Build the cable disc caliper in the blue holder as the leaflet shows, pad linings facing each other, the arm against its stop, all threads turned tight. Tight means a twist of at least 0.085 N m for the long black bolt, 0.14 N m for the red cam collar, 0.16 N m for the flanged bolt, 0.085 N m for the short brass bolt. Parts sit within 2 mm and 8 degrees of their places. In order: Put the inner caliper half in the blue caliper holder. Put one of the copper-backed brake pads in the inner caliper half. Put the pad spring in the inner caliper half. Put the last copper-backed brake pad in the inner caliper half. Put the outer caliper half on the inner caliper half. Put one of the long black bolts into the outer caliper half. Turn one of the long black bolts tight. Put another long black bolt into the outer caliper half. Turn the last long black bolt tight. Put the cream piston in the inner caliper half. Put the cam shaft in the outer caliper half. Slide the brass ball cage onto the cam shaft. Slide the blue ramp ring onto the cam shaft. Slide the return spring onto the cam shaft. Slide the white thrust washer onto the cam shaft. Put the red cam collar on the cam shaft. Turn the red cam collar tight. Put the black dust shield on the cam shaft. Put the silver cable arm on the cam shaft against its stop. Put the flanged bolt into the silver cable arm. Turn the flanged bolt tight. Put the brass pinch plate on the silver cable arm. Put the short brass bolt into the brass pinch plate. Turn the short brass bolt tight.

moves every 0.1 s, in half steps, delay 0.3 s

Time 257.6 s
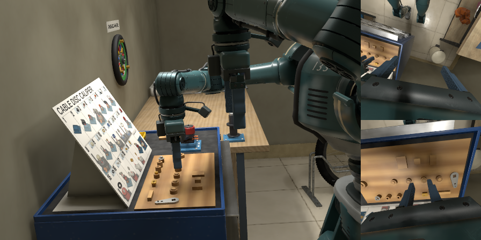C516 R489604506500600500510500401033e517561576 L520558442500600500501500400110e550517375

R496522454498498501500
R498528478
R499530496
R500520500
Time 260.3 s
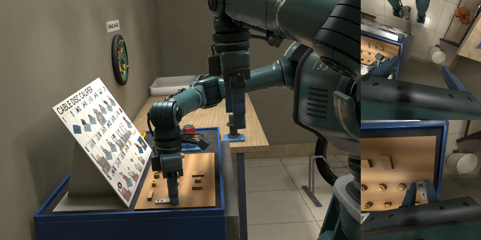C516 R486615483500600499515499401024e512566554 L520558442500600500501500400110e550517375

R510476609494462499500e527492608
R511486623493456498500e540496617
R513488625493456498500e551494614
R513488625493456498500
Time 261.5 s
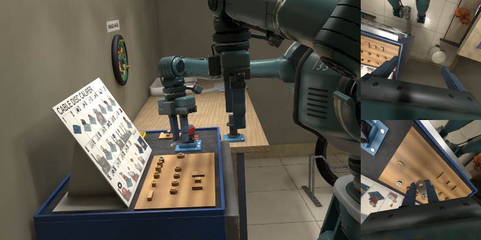C516 R492598546505599487580488441025e540560607 L520558442500600500501500400110e550517375

R512488618494458499500
R512492599494464499500
R509500576496472501500
R505514543498484501500
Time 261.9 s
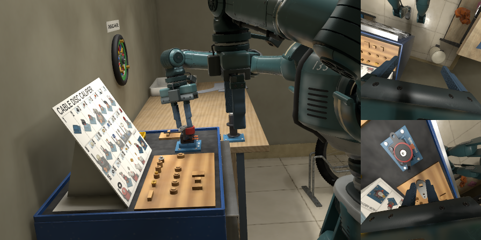C516 R494595573510598484594485471025e554556616 L520558442500600500501500400110e550517375

R501526517500492500500
R500520503
hold
hold
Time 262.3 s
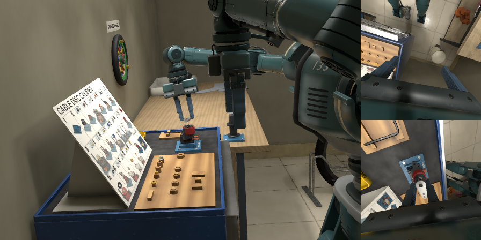C516 R496595589513598483598485491025e560556619 L520558442500600500501500400110e550517375

hold
R500500500
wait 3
L501502507502500499500
L500506518506502498500
L498510533512502495500
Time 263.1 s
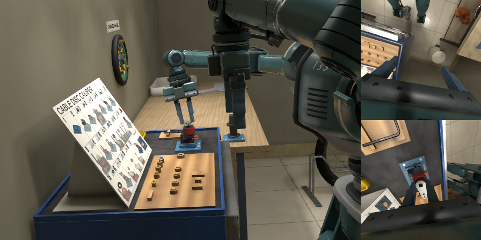C516 R496598590514598483599485492025e561556619 L520558442500600500501500400110e550517375

L500514547516502494500e485500510
L503516560520504493500e480500514
L505518571525504490500e474504516
L508520585531502487500e470508520
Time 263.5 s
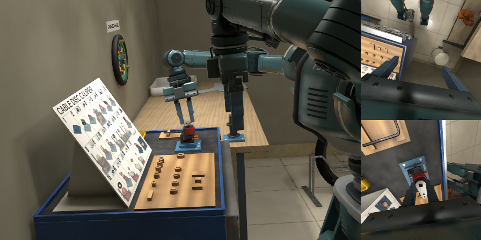C516 R496598590514598483598485492025e561556619 L520560447503600506500506400110e549517376

L508518594533500486500e467510523
L513514603536500483500e463512528
L517510614542498481500e460516530
L517506621545494479500e459522532
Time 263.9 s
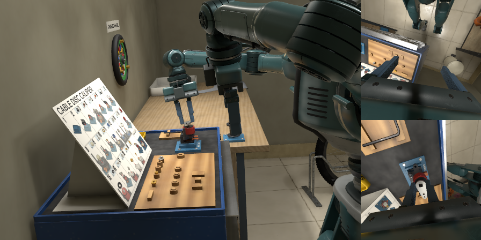C516 R496598590514598483598485492025e561556619 L522564464511596525499525403110e543518380

L518500625546490474500e454528538
L517492624547488472500e454534538
L516484625548484468500e455536543
L510480622549478465500e458540543
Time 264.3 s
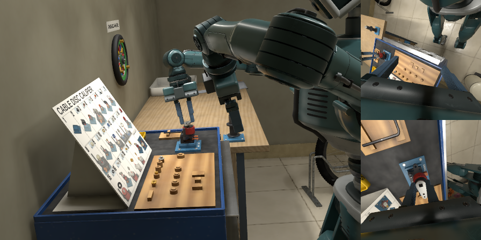C516 R496598590514598483598485492025e561556619 L525566488523582552508552415110e534521387

L503476620547474463500e457546546
L496474610543470461500e460550549
L488476604541466458500e463556549
L477480594538464458500e468554552
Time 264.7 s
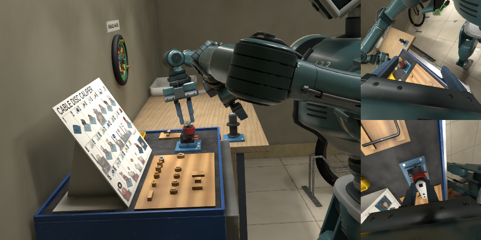C516 R496598590514598483598485492025e561556619 L528563515531553579533572439110e525528396

L469486585535460458500
L464496572529458457500
L460504562525458455500
L458514553521458456500e485560554
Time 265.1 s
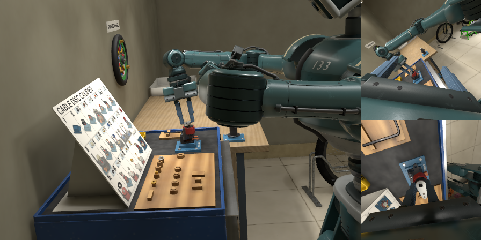C516 R496598590514598483598485492025e561556619 L525558536519520596566570472110e517539407

L461524543515458459500e491556552
L463532534509460461500e496556548
L468540524505460462500e500556547
L473546517503462463500
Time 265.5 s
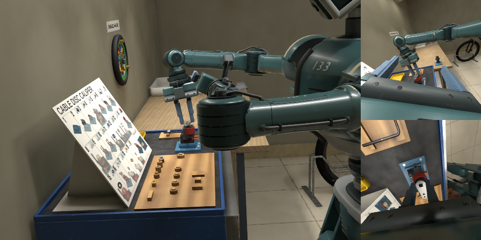C516 R496598590514598483598485492025e561557619 L517560549492501600588547507110e513552419

L480550514502466467500
L484548508498470470500
L490546503497472474500e508534535
L496544501495476478500e509534529
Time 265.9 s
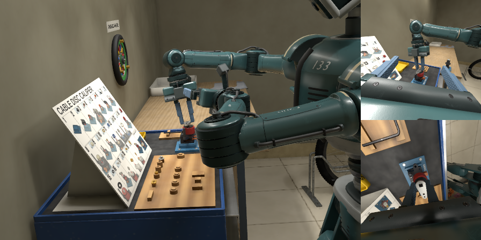C516 R496598590514598483598485492025e561556619 L510569554465503593592521534110e513563429

L500538500495480481500e509530526
L499532498494484484500e507522520
L500524497495488488500
L502518499498492491500
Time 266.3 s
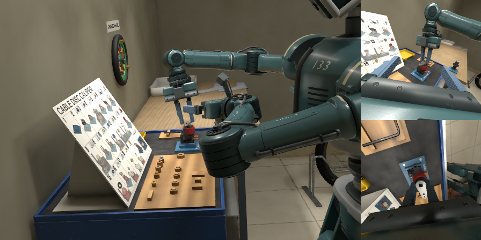C516 R496598590514598483598485492025e561556619 L509579555449514585586506551110e514571436

L502510499499496496500
L500504500499498498500
hold
hold
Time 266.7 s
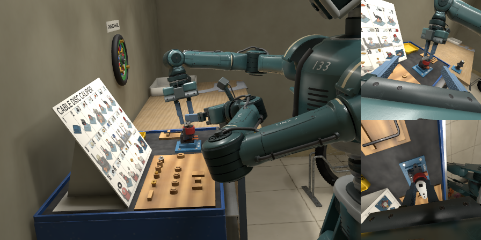C516 R496598590514598483598485492025e561556619 L509583555443520580582500558110e515575440

hold
L496518514500500500460
L490538529500500500460
L483560545500500500460
L479570554500500500460
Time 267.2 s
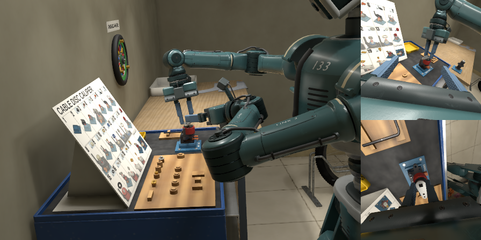C516 R496598590514598483598485492025e561556619 L509584555443521580581500558110e516575440

L479560554500500500460
L480544548500500500460
L481530542500500500460
L481518534500500500460
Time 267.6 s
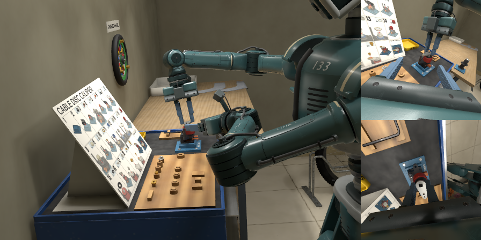C516 R496598590514598483598485492025e561556619 L506595564443521579581500558083e519581447

L488508520500500500460
L497502505500500500460
L500500500500500500460
hold
